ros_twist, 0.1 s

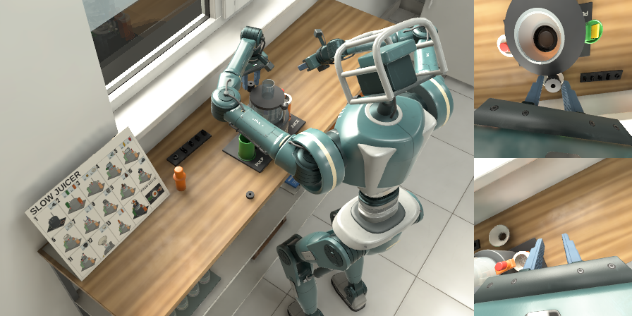R 542 -166 994, 64 5 -77, 9 -100 1, 36. L 545 86 1023, 0 0 -100, 4 100 0, 36. Base. Camera -565 865 2271, 53 -34 -78, -55 -84 0

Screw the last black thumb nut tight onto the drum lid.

right_twist: {linear: {x: 0.000, y: 0.000, z: 0.000}, angular: {x: 0.00, y: 0.00, z: 0.00}}
right_gripper: {position: 0.036}
left_twist: {linear: {x: 0.000, y: 0.000, z: 0.053}, angular: {x: 0.00, y: 0.00, z: 0.00}}
left_gripper: {position: 0.036}
cmd_vel: {linear: {x: 0.000, y: 0.000}, angular: {z: 0.00}}
